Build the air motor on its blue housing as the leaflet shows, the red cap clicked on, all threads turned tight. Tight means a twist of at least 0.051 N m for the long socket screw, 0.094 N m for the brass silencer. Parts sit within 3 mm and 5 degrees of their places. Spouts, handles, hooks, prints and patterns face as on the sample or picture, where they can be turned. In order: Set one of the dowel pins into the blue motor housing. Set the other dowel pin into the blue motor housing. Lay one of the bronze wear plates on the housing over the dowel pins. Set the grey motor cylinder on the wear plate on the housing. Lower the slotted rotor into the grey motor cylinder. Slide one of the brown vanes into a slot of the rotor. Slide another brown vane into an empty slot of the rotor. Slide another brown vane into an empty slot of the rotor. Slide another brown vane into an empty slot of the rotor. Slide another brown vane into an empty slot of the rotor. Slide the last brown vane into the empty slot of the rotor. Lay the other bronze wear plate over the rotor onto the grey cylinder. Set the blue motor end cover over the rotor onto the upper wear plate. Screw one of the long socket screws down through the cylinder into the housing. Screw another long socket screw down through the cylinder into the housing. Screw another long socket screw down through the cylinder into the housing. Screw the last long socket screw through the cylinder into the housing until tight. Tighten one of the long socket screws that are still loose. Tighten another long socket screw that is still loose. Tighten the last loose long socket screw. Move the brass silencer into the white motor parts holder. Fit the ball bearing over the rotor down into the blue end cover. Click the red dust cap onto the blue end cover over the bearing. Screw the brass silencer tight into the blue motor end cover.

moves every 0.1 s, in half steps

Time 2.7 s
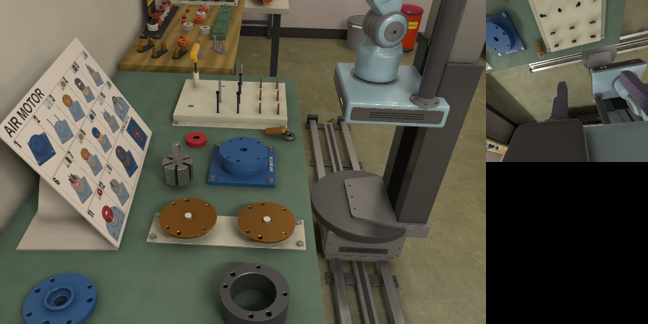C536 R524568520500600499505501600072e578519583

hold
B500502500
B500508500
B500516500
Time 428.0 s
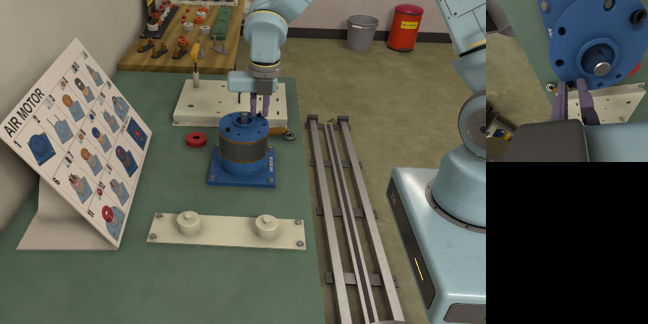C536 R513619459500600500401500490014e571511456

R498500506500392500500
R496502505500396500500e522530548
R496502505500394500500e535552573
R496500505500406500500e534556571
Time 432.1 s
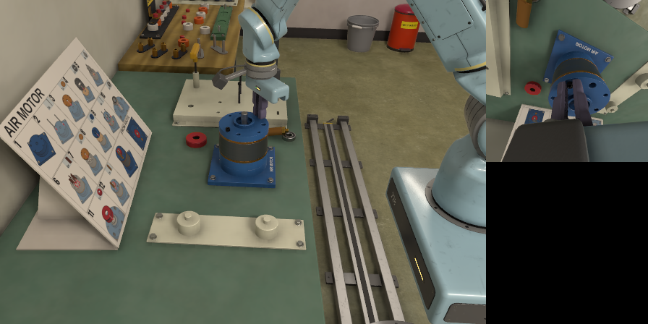C536 R511620460500600500546500411008e546508418

R503500500500616500500
R504500498500616500500e478512465
R503500497500616500500
R503500497500616500500
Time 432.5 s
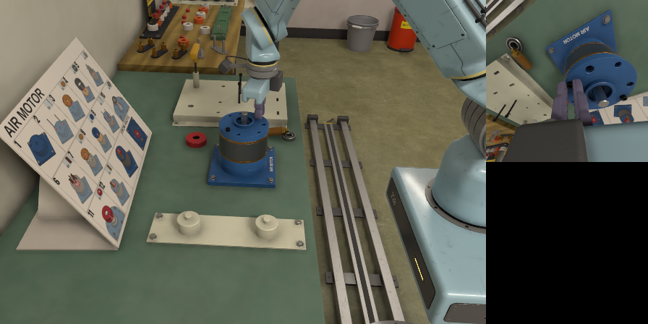C536 R511620460500600500460500409008e540511410

R501500496500602500500
R501500496500580500500
R500498497500548500510
R498498499500520500506
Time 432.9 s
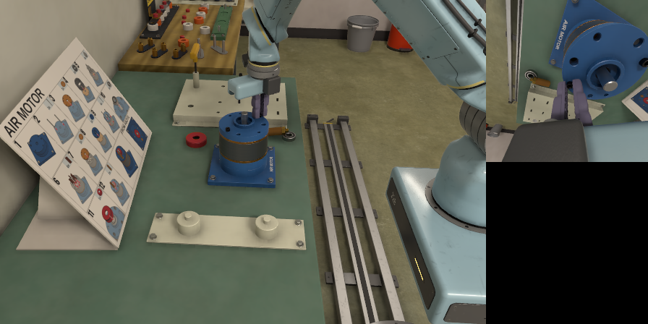C536 R512620460500600500415500448009e535516403

hold
R497500497
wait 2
R501498498
R503496500499494502500
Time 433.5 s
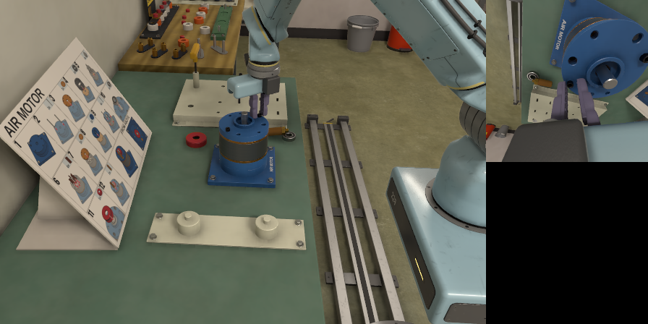C536 R512620460500600500413500450015e535516402

R502494501499480502500
R500488503500466500500
R498474509500456500500
R496462517500448500507
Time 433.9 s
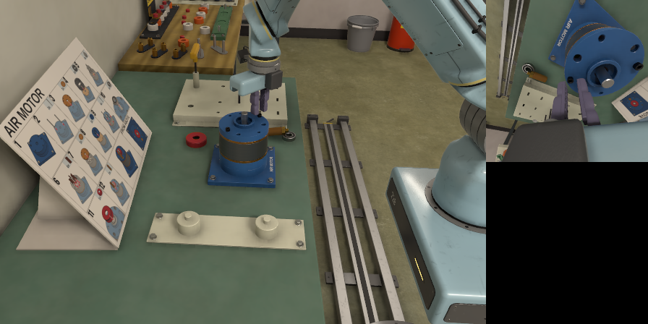C536 R512616460499600500427499431015e539512405

R492478540500432500500
R486502559500414500500
R484514571500406500500
R484514571500404500500
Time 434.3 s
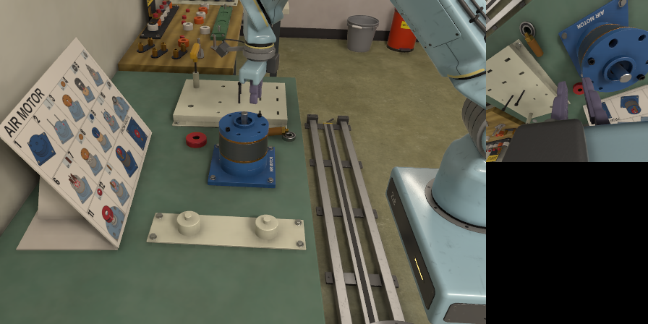C536 R509615472499600500480500402022e541512418

R484514568500406500500e510518580
R482514567500406500500
R484512568500406500500
R482512567500406500500
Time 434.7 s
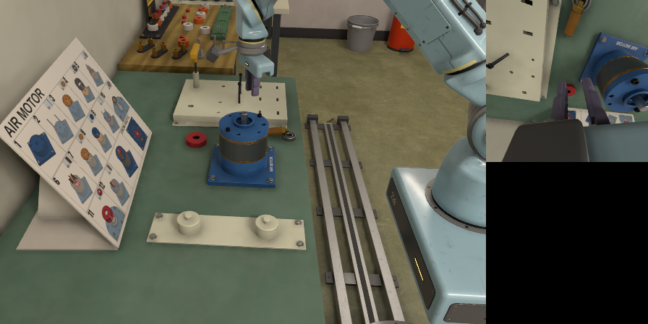C536 R505618487500600500550500413022e543517435

R482514569502404501500
R484514568502406501500
R484514568500404500500
R482514569500404500500
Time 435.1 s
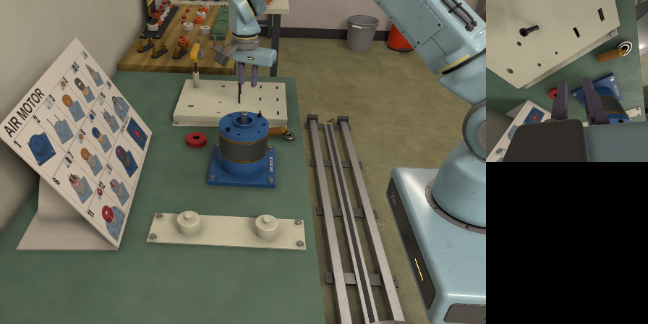C536 R501621502499600500595500469022e546525450

R482514567500406500500
R485512563500408500500
R488510553502426501500
R492508540500444503500
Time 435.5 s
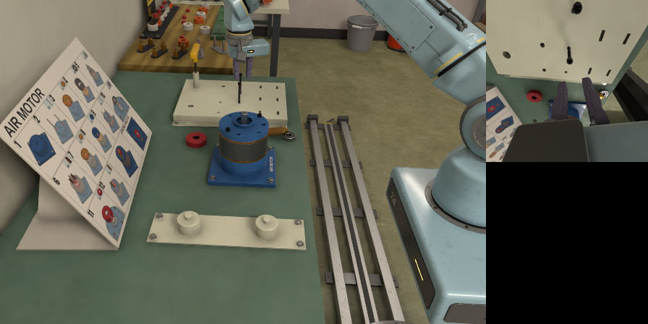C536 R498623516499600500594501534022e548535463

R492506525500462500500
R495504515500478500500
R498502506500490500500
hold
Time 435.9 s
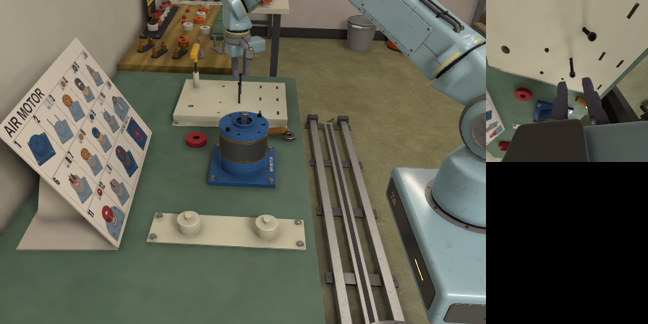C536 R497624520499600499585501552022e549539466

hold
hold
hold
hold
R501516498
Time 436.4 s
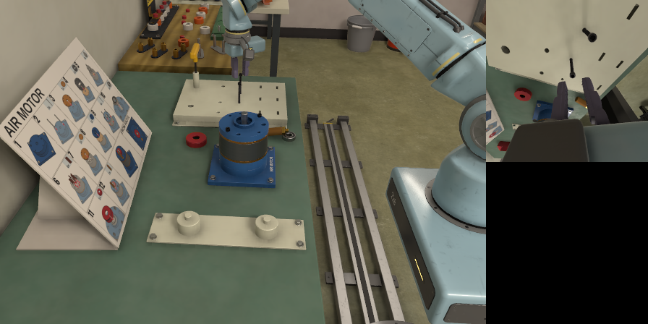C536 R497624520499600499585501552022e548539466

R501530498
R502530501
R505520504
hold
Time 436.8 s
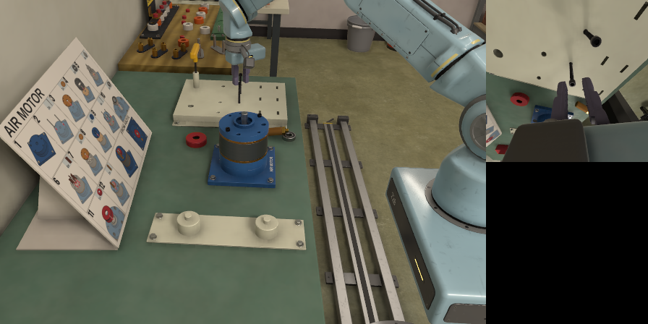C536 R498630520499600499585501552022e548542467

hold
R500500500502500501478
hold
R500500500500500500500
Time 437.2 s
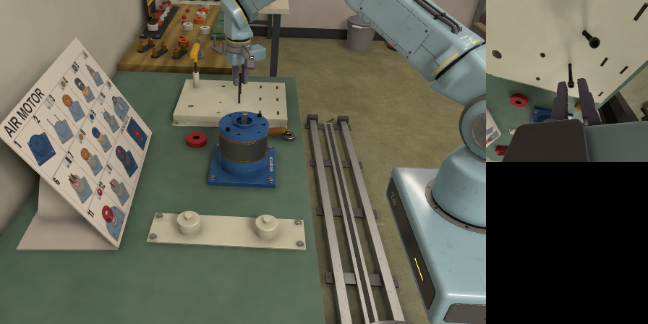C536 R498630520499600500585501552009e548542467

hold
hold
hold
hold
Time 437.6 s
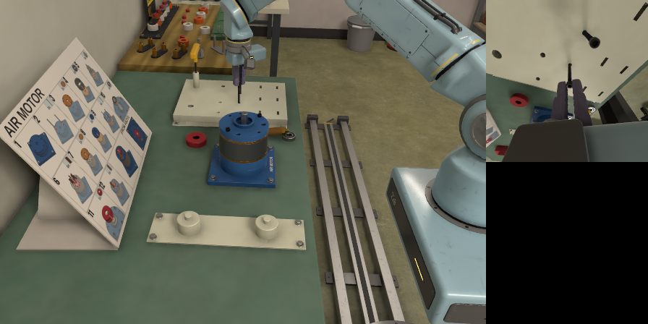C536 R498630520499600500585501552008e548542467

hold
R500480500
R500460500
R501440498500498500500
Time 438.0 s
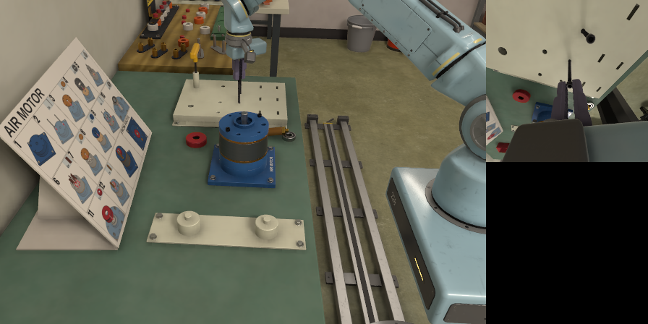C536 R498624520499600500585501552008e549539466

R500432494500492500500
R498442477500464500500
R497460461500434500500
R498472453500416500500e526460491
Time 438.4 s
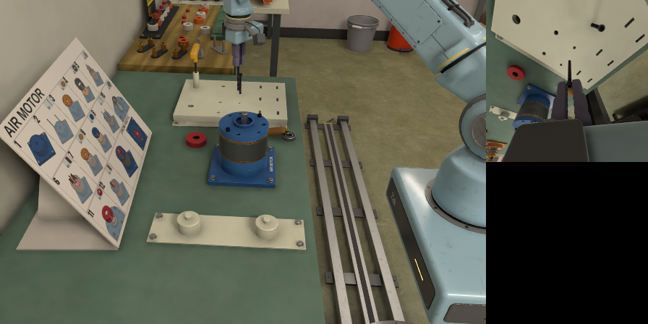C536 R497613514499600500562501578008e552531463

R498480448500408500500e528464492
R499484443500402500500
R497484442500404500500
R496482444500404500500
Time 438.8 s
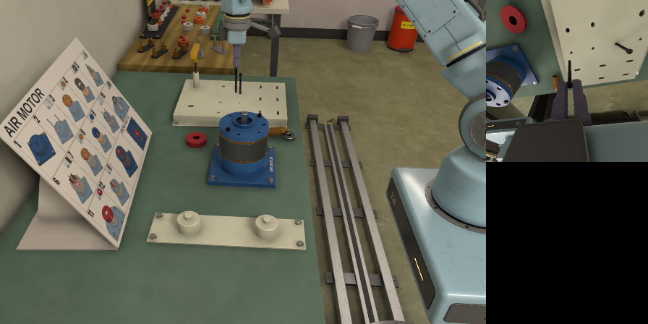C536 R497609502499600499493500600008e558523460

R497484445500402500500
R497484445500402500500
R497484442500402500500
R497484442500404500500
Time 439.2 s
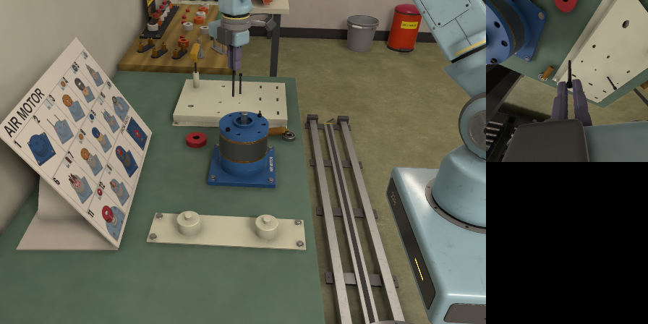C536 R496605489499600500427500568008e562518458

R497482445500402500500
R497482445498404499500
R496484444498402499500e518490500
R497484445499404502500
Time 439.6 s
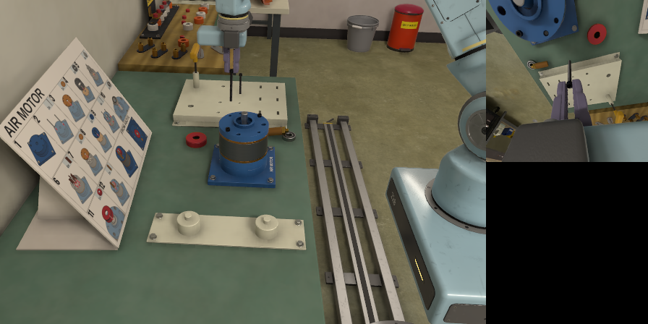C536 R496601477500600499400500499008e566514457

R497484445499402502500
R497484445500404500500
R496486446500408500500
R498486456500424500500
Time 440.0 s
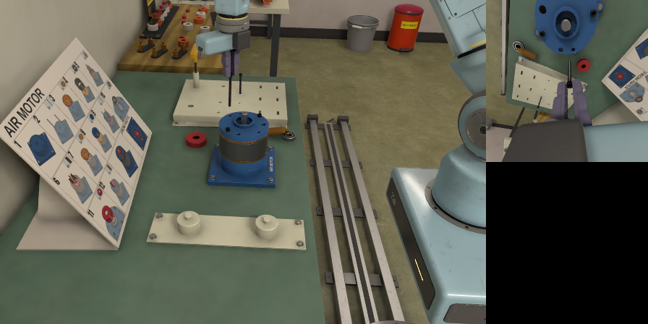C536 R495598465499600500425499434008e569512456

R498490466500440500500
R498494477498460499500
R500496487498476499500
R500498494500490500500
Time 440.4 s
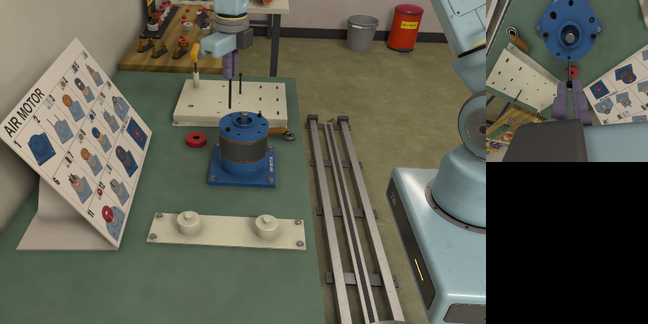C536 R495596460500600499445499416008e569511455

hold
hold
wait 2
R500514500503500500500
R500526500504500498500
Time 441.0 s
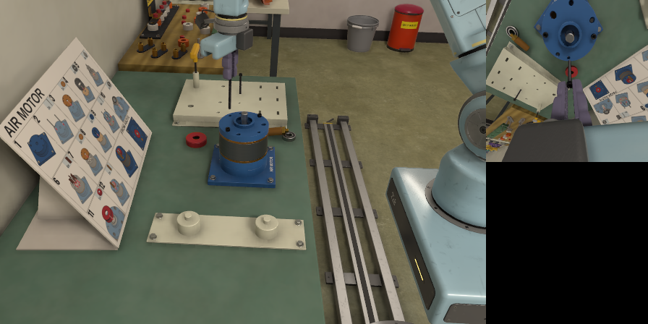C536 R495598460500600500445500416008e569511455

R499526502
R499520502503500500500
R500510500
hold
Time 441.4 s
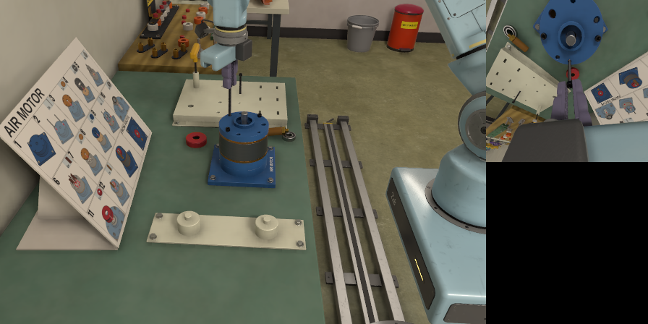C536 R495602460500600502445502416008e567512455

hold
R500518500500490500500
R500536500500480500500
R499546502500474500500e491526526
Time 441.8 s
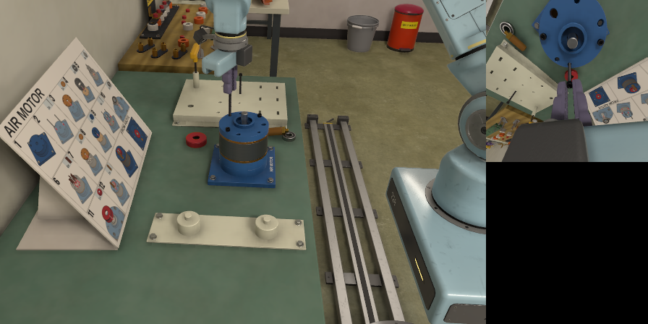C536 R495606460500600502452502412008e566514457

R500548500500474500500
R500548500500476500500
R500542500500478500500
R500530500500486500500
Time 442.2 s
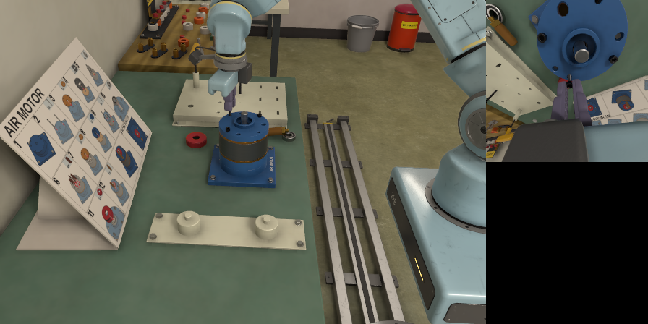C536 R495616460500600502469502405008e563520462

R500520500
R498510499
R498504499
hold
hold
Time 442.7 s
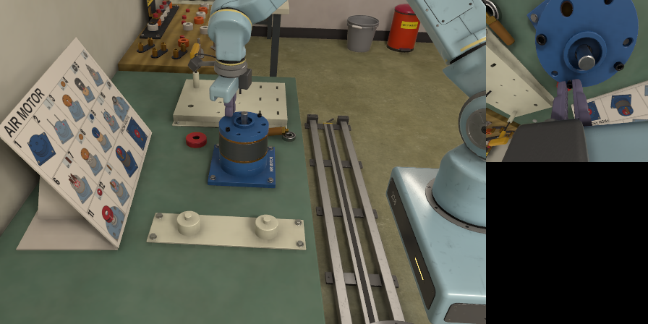C536 R495619461500600503471502404008e562521462

R500502500499524502500
R501502498499552502500
R501502498500578503500
R501502496500596503500
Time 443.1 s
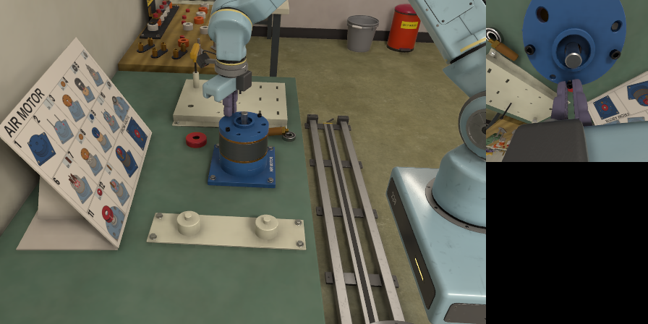C536 R495619460500600502439501421008e562520460

R501502496500602503500
R501502496500606503500
R500502494500608503500
R498502496500606503500e487488473
